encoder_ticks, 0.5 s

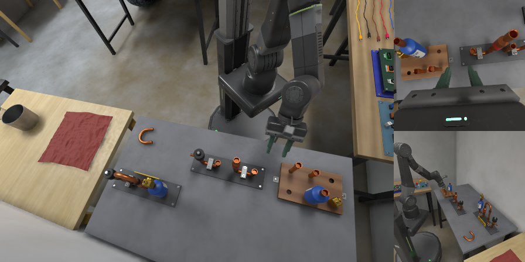R joints 21 16 119 -38 24 62, 403 -247 953, 30 -38 -87, -78 -63 1, 41. Torso joints 403. Base. Camera 487 -522 1592, -44 13 -89, 54 83 -14
2287,2228,3405,1617,2323,2756,41,403,0,0,2048

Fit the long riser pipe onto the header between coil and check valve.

2161,2279,3387,1488,2340,2978,37,403,0,0,2048
